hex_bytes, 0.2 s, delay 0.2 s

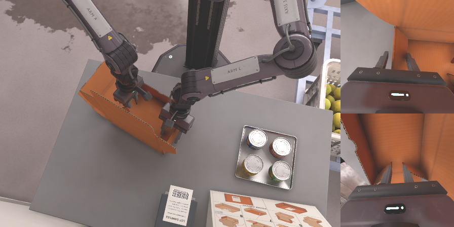R -162 1045 456, -3 100 -4, -55 -5 -83, 29. L -21 1072 330, -25 89 -38, -84 0 54, 50. Base. Camera 1119, -2 93 36, 100 2 0

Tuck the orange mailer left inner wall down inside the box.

7FB7FF7FF800800800BA87FF7FB8047FC7F98028D2800800800
